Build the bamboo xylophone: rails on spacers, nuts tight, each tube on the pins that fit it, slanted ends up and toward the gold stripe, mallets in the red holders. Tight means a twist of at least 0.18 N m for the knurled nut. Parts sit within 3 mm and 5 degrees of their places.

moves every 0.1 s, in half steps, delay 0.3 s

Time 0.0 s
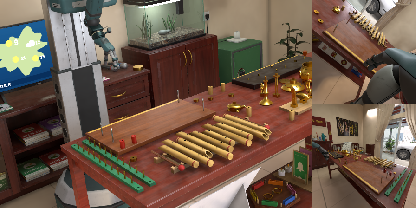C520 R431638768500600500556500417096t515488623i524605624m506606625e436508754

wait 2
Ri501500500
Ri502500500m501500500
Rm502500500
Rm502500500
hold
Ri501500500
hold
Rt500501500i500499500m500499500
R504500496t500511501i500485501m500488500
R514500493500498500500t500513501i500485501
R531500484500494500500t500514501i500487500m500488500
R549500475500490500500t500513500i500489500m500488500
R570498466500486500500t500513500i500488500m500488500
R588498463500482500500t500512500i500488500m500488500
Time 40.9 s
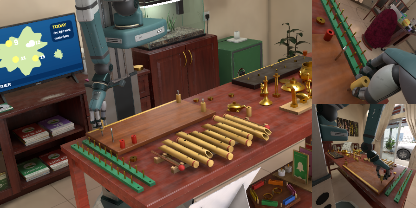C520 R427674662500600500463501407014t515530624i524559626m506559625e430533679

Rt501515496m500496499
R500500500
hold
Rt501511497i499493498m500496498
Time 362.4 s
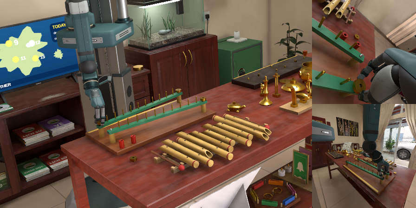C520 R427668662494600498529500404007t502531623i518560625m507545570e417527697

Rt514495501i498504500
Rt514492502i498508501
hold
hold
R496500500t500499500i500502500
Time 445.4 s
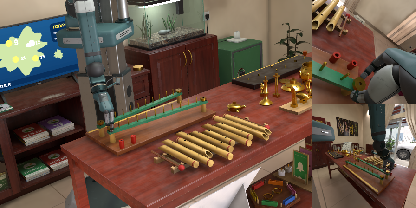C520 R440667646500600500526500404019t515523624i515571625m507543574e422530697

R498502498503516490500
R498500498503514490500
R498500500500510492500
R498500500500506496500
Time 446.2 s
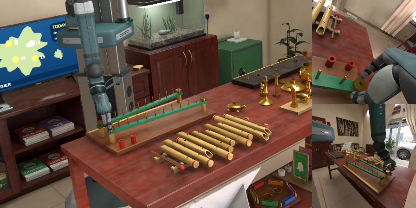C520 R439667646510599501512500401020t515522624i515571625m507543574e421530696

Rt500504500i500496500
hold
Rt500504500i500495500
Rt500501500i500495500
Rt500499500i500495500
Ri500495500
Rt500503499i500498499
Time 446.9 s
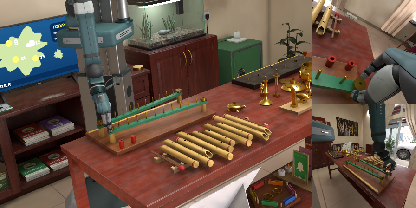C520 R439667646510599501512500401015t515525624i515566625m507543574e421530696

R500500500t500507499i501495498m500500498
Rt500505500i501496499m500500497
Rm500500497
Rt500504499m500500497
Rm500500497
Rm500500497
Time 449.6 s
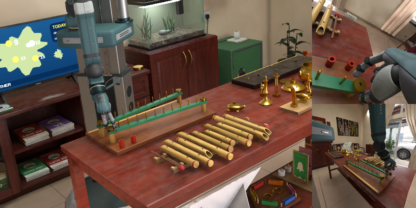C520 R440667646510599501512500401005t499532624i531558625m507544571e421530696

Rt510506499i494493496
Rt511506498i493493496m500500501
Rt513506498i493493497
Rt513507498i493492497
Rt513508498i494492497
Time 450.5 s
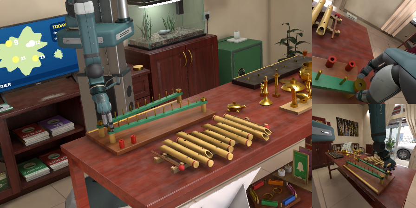C520 R440667646510599501512500401010t507528624i519562625m507544573e421531696

Rt505494500i500506500
Rt495497500i505502500
Rt488502500i512498500
Rt484507500i514494500
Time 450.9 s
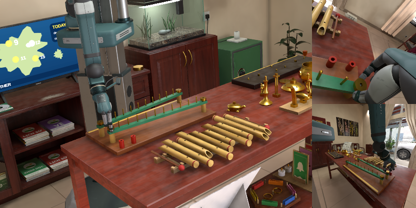C520 R440667646510599501512500401017t515523624i516567625m507544573e421530696

Rt488509500i511492499
Rt496509500i504492499
Rt505511500i497490498
Rt509512499i493488497
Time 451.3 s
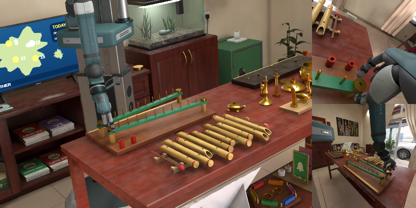C520 R440667646510599501512500401014t501525624i529564625m507544573e421530696

Rt510507500i494491498
hold
Rt510505499i494492497
Rt511506498i493493496
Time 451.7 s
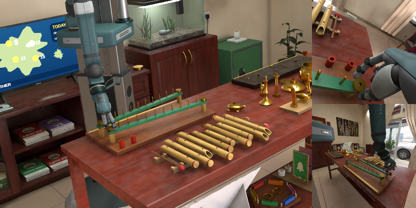C520 R440667646510599501512500401003t501533624i530558625m507544573e421530696

Rt513506498i493493496
Rt514507498i493493496
Rt514507498i494492497
Rt512509498i494492497
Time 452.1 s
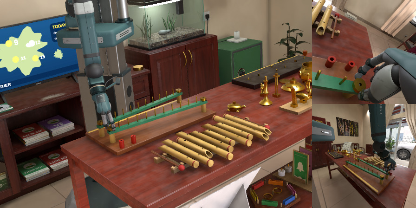C520 R440667646510599501512500401006t503531624i525560625m507544573e421531696

Rt512509498
Rt508497500i496503500
Rt508494500i498505500
Rt506494500i499506500
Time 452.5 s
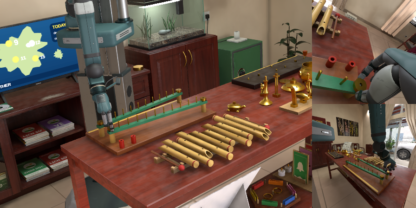C520 R440667646510599501512500401010t508528624i518562625m507544573e421531696

Rt499497500i503503500
Rt490500500i509500500
Rt485505500i514495500
Rt485508500i513493500
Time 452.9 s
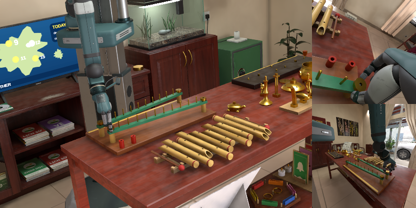C520 R440667646510599501512500401019t515522624i516568625m507544573e421530696

Rt493509500i507492499
Rt501510500i499491499
Rt508512499i494488497
Rt509511499i493489497
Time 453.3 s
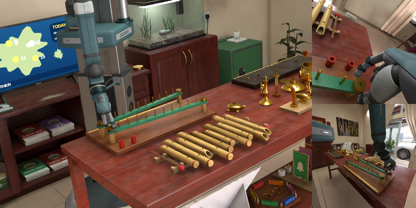C520 R440667646510599501512500401010t498528624i532562625m507544573e421530696

Rt510506500i495492498
Rt510505500i494492497
Rt511505499i493493497
Rt512505498i493493496
Rt513505498i493493496
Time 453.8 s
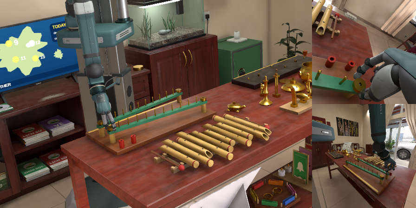C520 R440667646510599501512500401003t501534624i529558625m507544573e421530696

Rt515506498i494492496
Rt515507499i494492497
Rt514508498
Rt512510498i497491497
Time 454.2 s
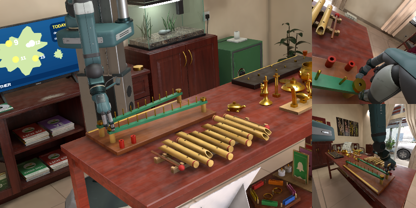C520 R440667646510599501512500401006t502531623i522561625m507544573e421531696

Rt508495501i497504500
Rt507493501i498507500
Rt504494500i501506500
Rt495498500i507502500
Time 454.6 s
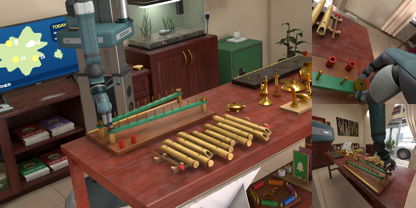C520 R440667646510599501513500401011t508528623i517562625m507544573e421531696

Rt488503500i513497500
Rt485507500i515493500
Rt489508500i510492500
Rt498509500i502491499
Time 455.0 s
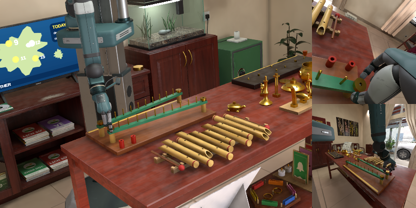C520 R440667646510599501512500401020t511521624i520568625m507544573e421530696

Rt506511500i495489498
Rt509512499i492488497
Rt509507500i494492498
Rt509506499
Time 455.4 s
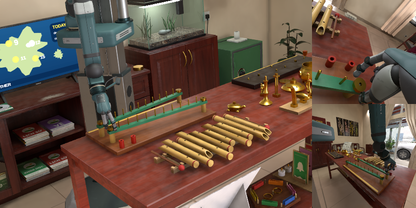C520 R440667646510599501512500401008t498529624i532560625m507544573e421530696

Rt510506499
Ri495492497
Rt510507499i494492496
Rt510507499
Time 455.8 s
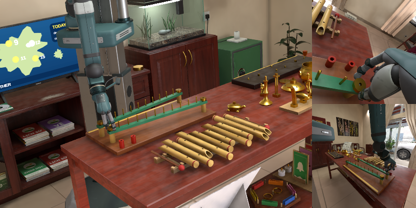C520 R440667646510599501512500401005t502532624i529558625m507544573e421530696

Rt511507498i495492496
hold
Rt510508498i496492497
Rt502497500i499503500
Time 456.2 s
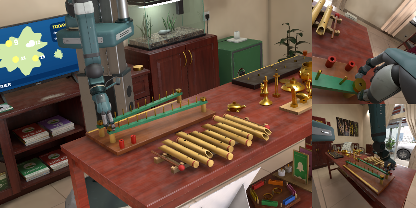C520 R440667646510599501512500401007t504530624i525560625m507544573e421531696

Rt500494500i501506500
hold
Rt497497500i504502500
Rt495501500i506499500
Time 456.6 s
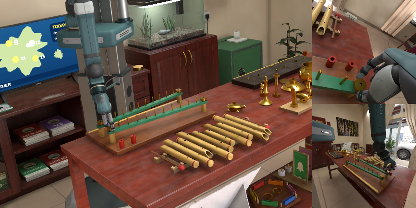C520 R440667646510599501512500401012t506527624i524563625m507544573e421531696

Rt493504500i507496500
Rt494505500i506495500
Rt498507501i501494500
Rt504509500i496491498
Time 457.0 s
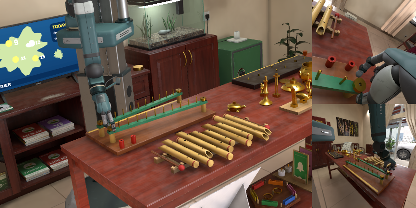C520 R440667646510599501512500401015t502525624i529565625m507544573e421530696

Rt509512499i492488497
Rt511507500
Ri495492498
hold
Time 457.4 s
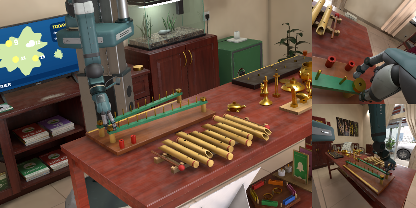C520 R440667646510599501512500401002t500533624i530557625m507544573e421531696

hold
Ri495492497
Rt510506499
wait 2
Ri496492497
Rt501499500i499501499
Rt500497501i502503500
Rt498495501i503504500
Rt498497500
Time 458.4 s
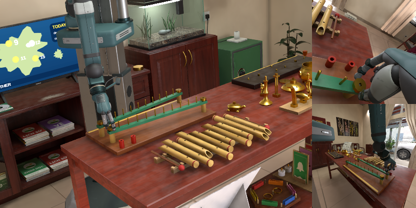C520 R440667646510599501512500401005t501532624i527559625m507544573e421530696

Ri503501500
Rt498501500i503499500
Rt497502500i502498500
Rt499504500i500497499
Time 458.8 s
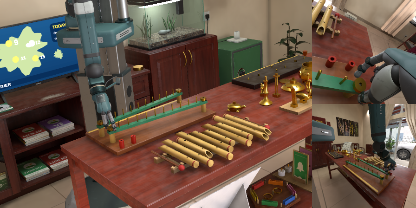C520 R440667646510599501512500401011t500527624i530563625m507544573e421530696

Rt504507500i497493499
Rt509510499i494490497
Rt510511499i493489497
Rt509506500i494492498
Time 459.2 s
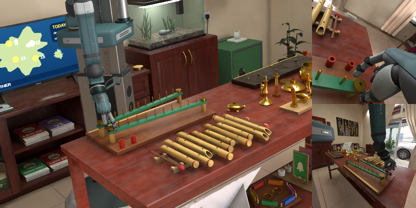C520 R440667646510599501512500401006t498531624i532559625m507544573e421530696

Rt509505500
hold
Rt509506500i496492497
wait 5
Rt506507499i497493497
Rt501501500i500499499
Rt497496500i503504500
Rt499494500i502505500
Rt504492500i497507500
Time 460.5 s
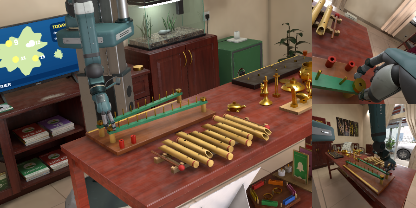C520 R440667646510599501512500401004t500533624i529558625m507544573e421530696

Rt510492500i490507500
Rt514493500i486506500
Rt499500500i501500500
Rt501501500i500501500
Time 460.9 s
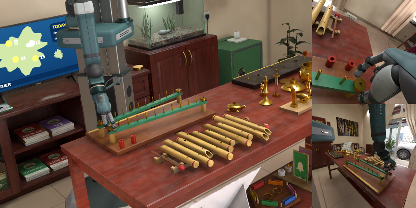C520 R440667646510599501512500401015t504525624i526566625m507544573e421530696

Rt505501500i495503500m499499501
hold
R500500500500502498500
Ri498500500
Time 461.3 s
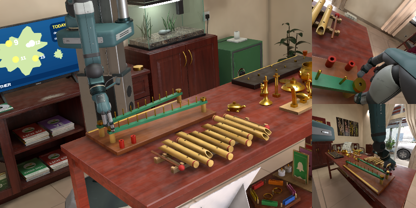C520 R440667646510599501512500401018t508524624i523568625m507544573e421530696

R500500502500504496500
R498500502500508494500
R498500500500508494500
R498500500500506496500
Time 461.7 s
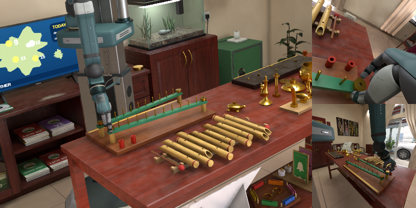C520 R440667646511599501510500401019t515523624i515571625m506543574e421531696

R498498500500504496500
hold
R500500500
hold
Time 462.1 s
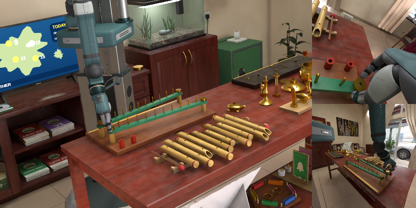C520 R439667646515599500506500400019t515523624i515571625m506543574e421531696

hold
Rt501504500i500496500
hold
Rt501504500i500495500
Rt500499500i500495500
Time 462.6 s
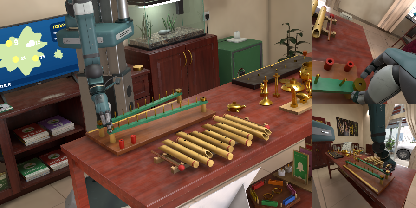C520 R440667646515599500505500400019t515523624i515571625m506543574e421531696

R500498500500500500500t500498500i500495500
Rt500501500i500499500
Rt500505499i500496499
Rt501509499i501493498m500500497
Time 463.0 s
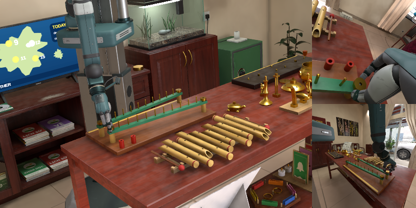C520 R440667646515599500505500400015t515525624i515566626m506543574e421531696

Rt501506499i501495498
Rt501506499i501494498m500500497
R500500500t500506499m500500497
Rm500500497
Rm500500497
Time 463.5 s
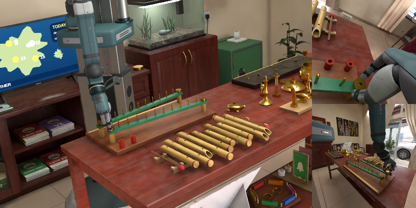C520 R439667646515599501505500400013t515526624i516565625m506544571e421531696

Ri501493499m500500497
Rt500507499m500500497
hold
Rt500507498m500501498
Rm500501498
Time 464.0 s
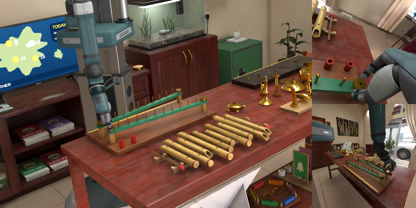C520 R439667646515599501505500400013t515526624i516565625m506544567e421531696

Rt500508498i501492498
hold
R500500500m500500499
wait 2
Ri501493498m500500501
Rt500497500i500503500m500500502
Rt499495500i501505500m500500503
Rt494497500i506503500m500500503
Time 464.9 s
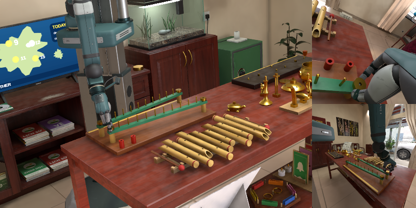C520 R439667646515599500505500400013t515526624i516564625m506545563e421531696

Rt488501500i512499500m500500503
Rt484506500i514494500
Rt488508500i511492500m500500502
Rt496509500i504492500
Rt505511499i497490498
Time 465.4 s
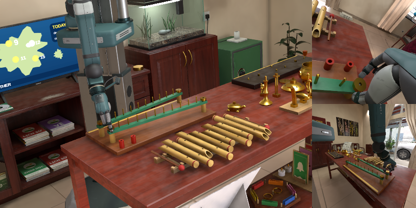C520 R439667646515599500505500400017t507524624i525567626m506544567e421531696

Rt509512499i493488497m500500501
Rt510507500
Ri494492497
Rt511506499i494493497m500500501
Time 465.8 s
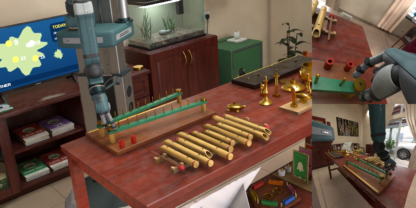C520 R439667646515599500505500400003t500533624i531558625m506544569e421531696

Rt511507498i493493496
Rt512507497i492493496
Rt513507497i493492496
Rt513508498i493492497
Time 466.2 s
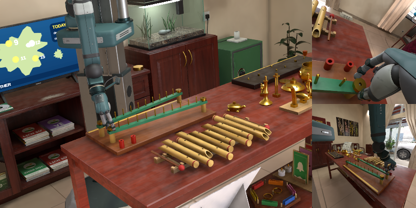C520 R440667646515599500505500400005t503531624i527559626m506544570e421531696

Rt514509498i495491497
hold
Rt510497500i496502500
Rt509495500i497505500
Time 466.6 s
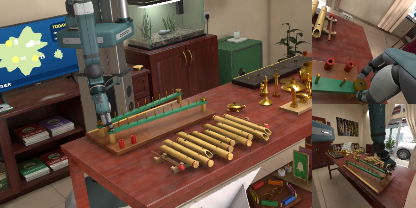C520 R440667646515599500506500400010t507529624i518562625m506544570e421531696

Rt508495500i498506500
Rt499497500i502503500
Rt490500500i509500500
Rt484504500i515496500
